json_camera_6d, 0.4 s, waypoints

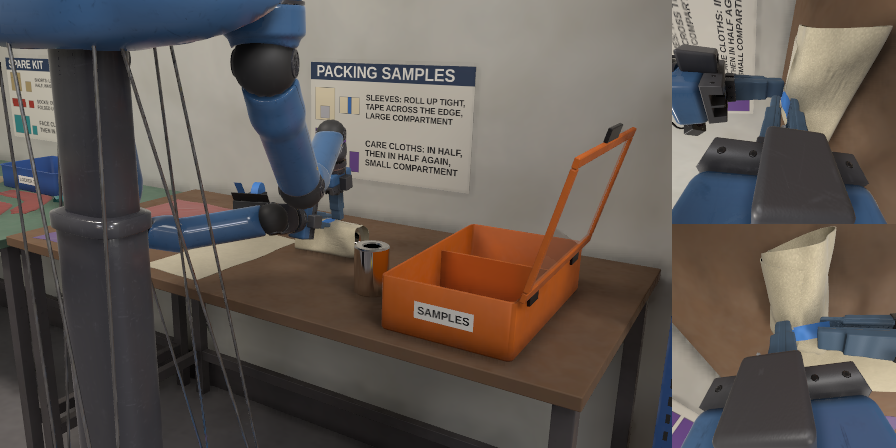R 4 -26 1826, 8 92 38, -55 36 -76, 0. L -31 -11 1784, 54 0 84, -13 99 8, 14. Base. Camera 560, 0 -96 -27
{"right": {"position": [0.004, -0.026, 1.826], "rotation": [0.835, 0.150, -0.530, -0.545, 0.356, -0.759], "gripper": 0.000}, "left": {"position": [-0.031, -0.011, 1.784], "rotation": [0.835, 0.150, -0.530, -0.129, 0.989, 0.076], "gripper": 0.014}, "base": [0.000, 0.000, 0.000]}

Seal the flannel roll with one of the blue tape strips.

{"right": {"position": [0.004, -0.025, 1.826], "rotation": [0.835, 0.149, -0.530, -0.546, 0.356, -0.759], "gripper": 0.000}, "left": {"position": [-0.031, -0.010, 1.784], "rotation": [0.835, 0.149, -0.530, -0.125, 0.989, 0.081], "gripper": 0.008}, "base": [0.000, 0.000, 0.000]}
